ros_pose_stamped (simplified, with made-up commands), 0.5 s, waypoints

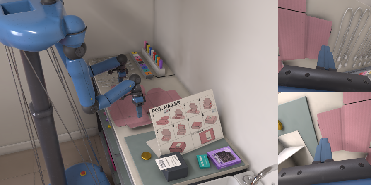R 421 -215 89, -5 -36 -93, 13 92 -36, 0. L 480 235 88, 4 36 -93, 12 93 36, 0. Base. Camera -220 -1601 1238, 35 76 -54, 90 -43 -2
right_pose: {position: {x: 0.4215, y: -0.2152, z: 0.0886}, orientation: {x: -0.066, y: -0.981, z: 0.184, w: 0.011}}
right_gripper: {position: 0.0000}
left_pose: {position: {x: 0.4804, y: 0.2346, z: 0.0884}, orientation: {x: 0.065, y: 0.981, z: 0.182, w: 0.010}}
left_gripper: {position: 0.0000}
base: {forward: 0.0000, left: 0.0000, turn_left: 0.000}

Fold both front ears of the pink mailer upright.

right_pose: {position: {x: 0.3194, y: -0.1901, z: 0.0654}, orientation: {x: -0.066, y: -0.998, z: 0.013, w: 0.000}}
right_gripper: {position: 0.0002}
left_pose: {position: {x: 0.3751, y: 0.2358, z: 0.0656}, orientation: {x: 0.066, y: 0.998, z: 0.014, w: 0.000}}
base: {forward: -0.0002, left: 0.0000, turn_left: 0.000}
